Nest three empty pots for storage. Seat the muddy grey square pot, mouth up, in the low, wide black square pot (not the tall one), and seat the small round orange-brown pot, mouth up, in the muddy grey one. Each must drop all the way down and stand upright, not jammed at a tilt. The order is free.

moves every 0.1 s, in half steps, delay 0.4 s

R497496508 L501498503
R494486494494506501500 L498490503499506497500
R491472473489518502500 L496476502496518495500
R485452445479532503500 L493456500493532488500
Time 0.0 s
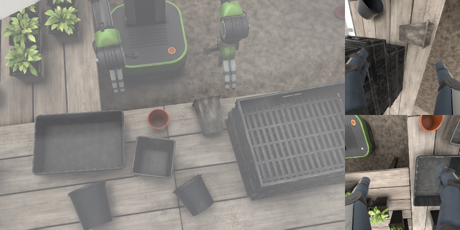C569 R460797406500600500515500401126t500425646i512574647m488574647e445710468 L560795404507588453487548587126t500575645i512426647m488426647e545733501

R481432423473546504500 L490440501492544483500
R474414407468556505500 L488426500492554478500
R471398401465566503500 L487414499494562477500
R465388399466572502500 L488408497496566473500
R463378402465576499500 L486404496498568470500
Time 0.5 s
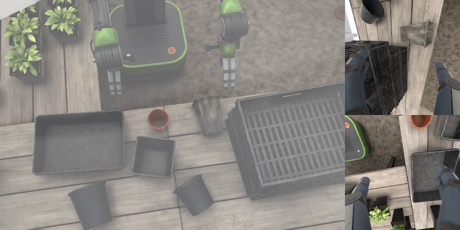C569 R459793400498600494505494400126t500425646i512574647m488574647e444709467 L559791404505587450497550587126t500575645i512426647m488426647e545734502

R463370407468578494500 L486402496501568469500
R460368415470580490500 L484398495505566467500
R459360423474582485500 L484396495507566467500
R458358432476582482500 L482394495509564463500
R460350441477584476500 L483390494513562461500
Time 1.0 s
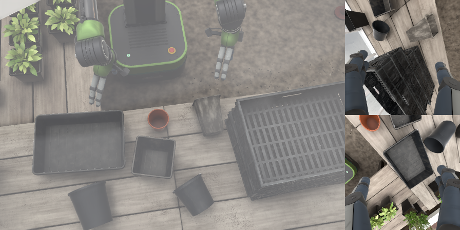C569 R453772379489596474461472412126t500425646i512574647m488574647e440704464 L557774403497585447542549576126t500575645i512426647m488426647e542735504

R464348448481584471500 L480388494516560460500
R468346458483580468500 L483388494521556461500
R474352467487576465500 L482396495521550464500
R479366477489566465500 L486408496521542468500
R486384484493556467500 L486422496518534471500
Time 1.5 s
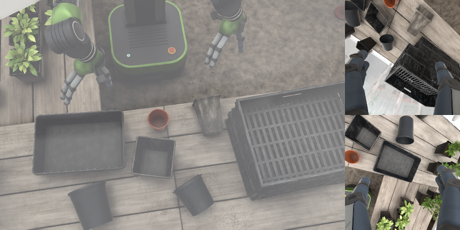C569 R445745363482592466418467453126t500425646i512574647m488574647e434698460 L553754401496589454581530551126t500575645i512426647m488426647e539732500

R491416492495538475500 L491442499513524480500
R497450498498522484500
L499484502503506495500
hold
hold
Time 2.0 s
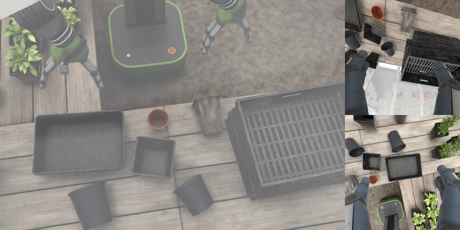C569 R441718356488594467401487500126t500425646i512574647m488574647e429691458 L551735400504594467597504525126t500575645i512426647m488426647e534723491

hold
hold
hold
R500498507 L501498506
R501496510 L502498508
hold
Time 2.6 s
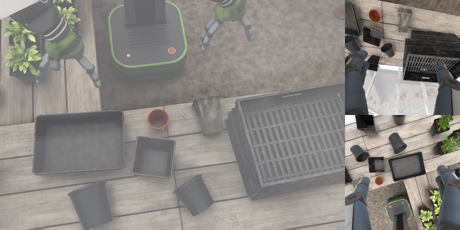C569 R440714356490594467401491506126t500425646i512574647m488574647e427689457 L550732399506595469598500521126t500575645i512426647m488426647e532721490

hold
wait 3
R501502503 L501502503
R501510503e501504498 L501510503e500506496
R501518506e501514498 L501520503e500516496
R501528506e501524498 L501528503e500526496
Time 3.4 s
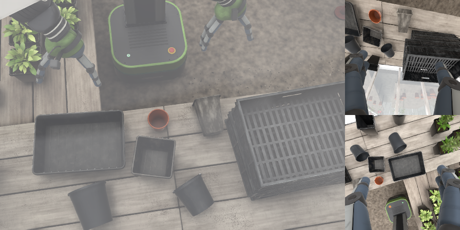C569 R440714356490594467401491506126t500425646i512574647m488574647e427690457 L550732400506595469598500521126t500575645i512426647m488426647e532721490

R502534504e501532498 L501536503e500534496
R501544503e501538498 L501544503e500542496
R501552503e501546498 L501552503e499550497
R500560504e501552498 L501560503e501554498
R501566506e500556500 L501566503e500558500
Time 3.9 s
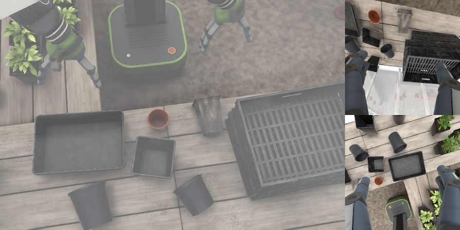C569 R440717356490594467401491506126t500425646i512574647m488574647e427693457 L550736400506595469598500521126t500575645i512426647m488426647e532724490

R501566506e500556500 L502566504e500558500
R502562504e501554498 L502564504e500556500
R502558504e501550498 L502558504e501554498
R502556504e501550498 L501556503e499552497
R500554504e501550498 L501556503e499552497
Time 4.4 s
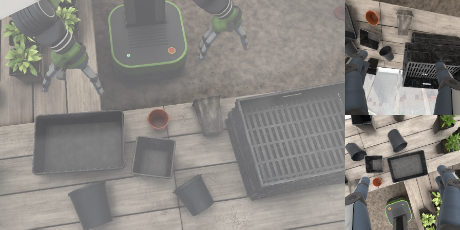C569 R440729356490594467401491506126t500425646i512574647m488574647e427704457 L550747400506595469598500521126t500575645i512426647m488426647e532734490

R500556504e501550498 L501556503e499554497
R500556504e501552498 L501556503e499554497
R501558503e501552498 L501558503e499556497
R502558504e501554498 L501560503e499556497
R502556504e501552498 L501558503e499556497
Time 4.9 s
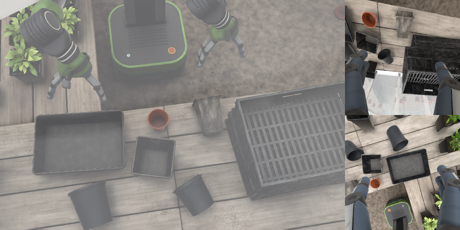C569 R440741356490594467401491506126t500425646i512574647m488574647e427715458 L550759400506595469598500521126t500575645i512426647m488426647e532746490

R502558504e501552498 L501558503e499556497
R500556504e501552498 L502556504e499554497
R500554504e501550498 L502554504e499554497
R500556504e501552498 L501556503e499554497
R502556504e501552498 L501556503e499554497
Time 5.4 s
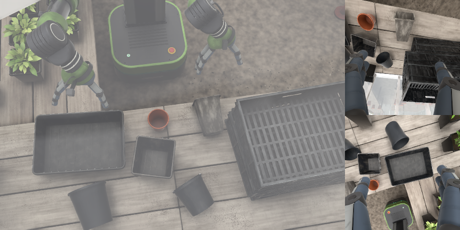C569 R440752356490594467401491506126t500425646i512574647m488574647e427727458 L550771400506595469598500521126t500575645i512426647m488426647e532758490

R502558504e501552498 L501560503e499556497
R502556504e501552498 L501558503e499556497
R501558503e501552498 L501560503e499556497
R501556503e501552498 L501556503e499556497
R501556503e501552498 L501556503e499556497
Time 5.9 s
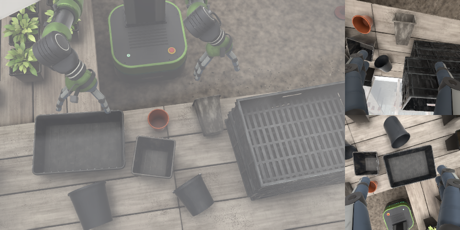C569 R440764356490594467401491506126t500425646i512574647m488574647e427739458 L550783400506595469598500521126t500575645i512426647m488426647e532769490

R501558503e501554498 L501558503e499556497
R500558504e501554498 L501560503e499556497
R500560504e501554498 L501560503e501556498
R500558504e501554498 L501558503e501556498
R502556504e501554498 L501556503e499556497
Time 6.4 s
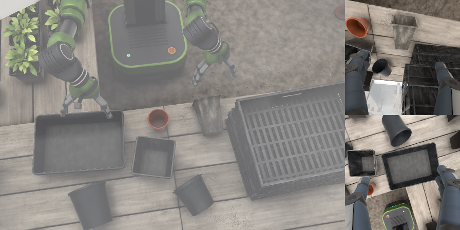C569 R440776356490594467401491506126t500425646i512574647m488574647e427751458 L550795400506595469598500521126t500575645i512426647m488426647e532781490

R502558504e501554498 L501558503e499556497
R502556504e501552498 L501556503e499556497
R501556503e501552498 L502556501e499554497
R501558503e501554498 L501558503e501556498
R501558503e501554498 L501558503e501556498
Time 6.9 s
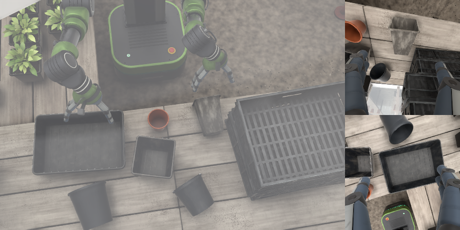C569 R440788357490594467401491506126t500425646i512574647m488574647e427763458 L550807400506595469598500521126t500575645i512426647m488426647e532793490

R501556503e501554498 L501558503e501556498
R501556503e501554498 L501558503e501556498
R501554503e501554498 L502556501e499556497
R501552503e501552498 L501552503e500554496
R501544503e500548496 L501544503e499550494
